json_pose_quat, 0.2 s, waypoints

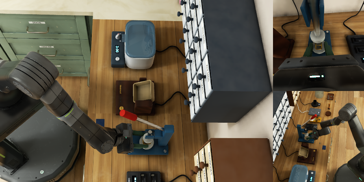R 321 -574 44, 64 -55 -54, -65 -76 0, 38. Camera 24 -727 1275, 32 24 -92, 70 -71 5
{"arm": {"position": [0.321, -0.574, 0.044], "rotation": [0.165, 0.823, -0.307, 0.449], "gripper": 0.038}}

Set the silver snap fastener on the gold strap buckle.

{"arm": {"position": [0.300, -0.556, 0.061], "gripper": 0.044}}
